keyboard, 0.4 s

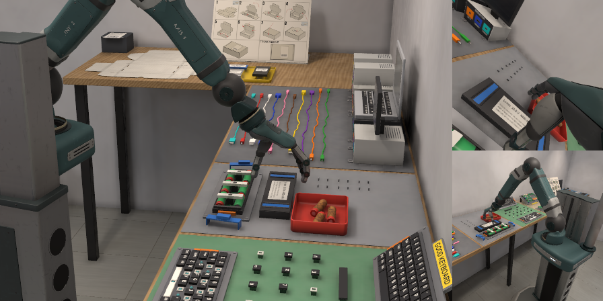R 124 622 1520, 2 100 0, 99 -2 -15, 96, tips 15 -12 123, 21 106 124, 4 105 125. Base. Camera 681, 0 35 94, 100 0 0

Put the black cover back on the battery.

> f8 x15 thumb 0 11 2 index 0 -14 1 middle 0 -12 0
